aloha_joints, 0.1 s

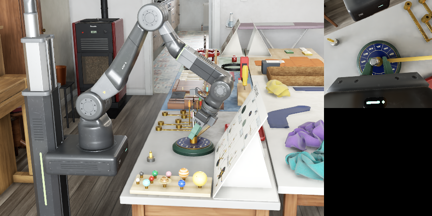R joints 7 44 80 7 85 11, 472 -88 838, -47 17 -87, 34 94 0, 27. Torso joints 354. Camera 566 -1750 1435, -12 95 -28, 99 12 -2
[0.117, 0.760, 1.404, 0.114, 1.490, 0.196, 0.25, 0.354]

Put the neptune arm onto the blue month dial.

[0.117, 0.762, 1.406, 0.116, 1.487, 0.194, 0.37, 0.354]
